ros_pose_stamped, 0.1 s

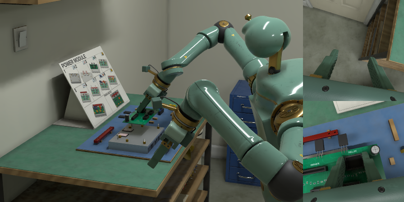R 588 -346 104, 56 -16 -81, -27 -96 0, 34. L 515 346 184, 53 -11 -84, -21 -98 0, 60. Camera 491 1568 702, 3 -96 -29, -100 -3 1
right_pose: {position: {x: 0.5884, y: -0.3462, z: 0.1038}, orientation: {x: 0.942, y: -0.131, z: 0.305, w: 0.044}}
right_gripper: {position: 0.0344}
left_pose: {position: {x: 0.5147, y: 0.3457, z: 0.1836}, orientation: {x: 0.953, y: -0.104, z: 0.283, w: 0.028}}
left_gripper: {position: 0.0597}

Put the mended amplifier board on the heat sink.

right_pose: {position: {x: 0.5823, y: -0.2939, z: 0.1056}, orientation: {x: 0.944, y: -0.129, z: 0.302, w: 0.038}}
right_gripper: {position: 0.0248}
left_pose: {position: {x: 0.5147, y: 0.3459, z: 0.1836}, orientation: {x: 0.953, y: -0.104, z: 0.283, w: 0.029}}
